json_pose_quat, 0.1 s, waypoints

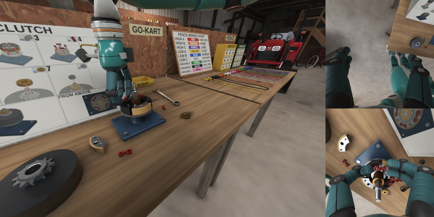R 451 -189 75, 0 -1 -100, 74 -68 1, 29, tips 0 -23 130, 12 22 131, -12 23 131. L 445 356 426, 0 0 -100, 0 -100 0, 126, tips 0 75 145, 12 -74 147, -12 -74 147. Base. Head -46 30. Camera 171 -65 211, 60 -62 -50, -72 -70 0
{"right": {"position": [0.451, -0.189, 0.075], "rotation": [0.005, 0.916, 0.402, -0.001], "gripper": 0.029, "thumb": [0.000, -0.023, 0.130], "index": [0.012, 0.022, 0.131], "middle": [-0.012, 0.023, 0.131]}, "left": {"position": [0.445, 0.356, 0.426], "rotation": [0.002, 1.000, 0.000, 0.001], "gripper": 0.126, "thumb": [0.000, 0.075, 0.145], "index": [0.012, -0.074, 0.147], "middle": [-0.012, -0.074, 0.147]}, "base": [0.000, 0.000, 0.000], "head": [-0.801, 0.519]}

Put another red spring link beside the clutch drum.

{"right": {"rotation": [0.001, 0.913, 0.407, -0.001], "gripper": 0.019, "thumb": [0.000, -0.018, 0.130], "index": [0.012, 0.017, 0.131], "middle": [-0.012, 0.018, 0.131]}, "left": {"position": [0.445, 0.355, 0.426], "rotation": [0.001, 1.000, 0.001, 0.001]}, "base": [0.000, 0.000, -0.001], "head": [-0.793, 0.515]}
